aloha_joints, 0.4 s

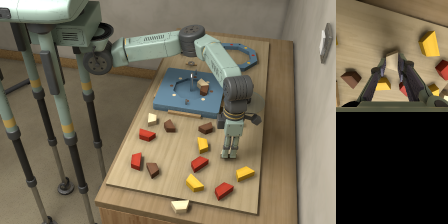R joints -9 101 86 81 79 96 -78, 720 -309 904, 0 0 -100, 10 -99 0, 29. Torso joints 614. Base. Camera 616 -1156 1771, -8 76 -65, 99 11 0
[-0.161, 1.768, 1.495, 1.406, 1.384, 1.673, -1.365, 0.24, 0.614, 0.000, 0.000, 0.000]

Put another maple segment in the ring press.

[-0.169, 1.776, 1.489, 1.411, 1.377, 1.679, -1.373, 0.17, 0.614, 0.000, 0.000, 0.000]
